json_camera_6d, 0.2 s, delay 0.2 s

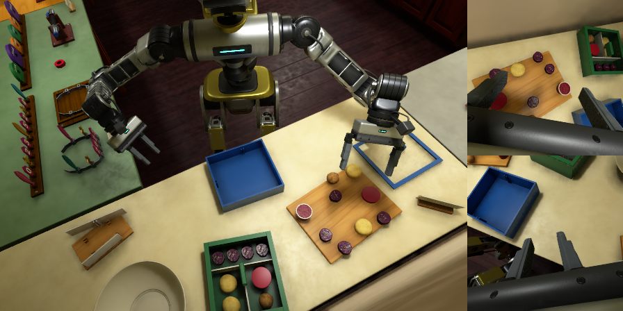R -259 1 907, 62 66 42, -54 75 -39, 36. L 347 32 757, -13 93 34, -99 -13 0, 110. Base. Camera 940, -9 -53 -84
{"right": {"position": [-0.259, 0.001, 0.907], "rotation": [0.571, -0.014, -0.821, -0.539, 0.747, -0.388], "gripper": 0.036}, "left": {"position": [0.347, 0.032, 0.757], "rotation": [-0.049, 0.340, -0.939, -0.991, -0.134, 0.003], "gripper": 0.110}, "base": [0.000, 0.000, 0.000]}

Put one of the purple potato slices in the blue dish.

{"right": {"position": [-0.257, 0.033, 0.925], "rotation": [0.676, 0.211, -0.706, -0.607, 0.702, -0.371], "gripper": 0.036}, "left": {"position": [0.401, 0.033, 0.743], "rotation": [-0.050, 0.554, -0.831, -0.998, 0.001, 0.061], "gripper": 0.110}, "base": [0.000, 0.000, 0.000]}
